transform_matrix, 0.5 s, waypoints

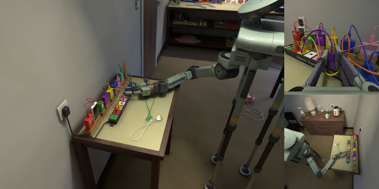R 789 270 60, 79 61 -3, 61 -79 2, 17. Base. Camera 200 1275 872, 35 -73 -58, -90 -43 0
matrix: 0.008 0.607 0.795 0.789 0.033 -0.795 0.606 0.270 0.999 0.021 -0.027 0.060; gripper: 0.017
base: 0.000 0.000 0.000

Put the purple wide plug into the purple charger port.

matrix: 0.009 0.607 0.795 0.790 0.033 -0.794 0.607 0.270 0.999 0.020 -0.027 0.058; gripper: 0.000
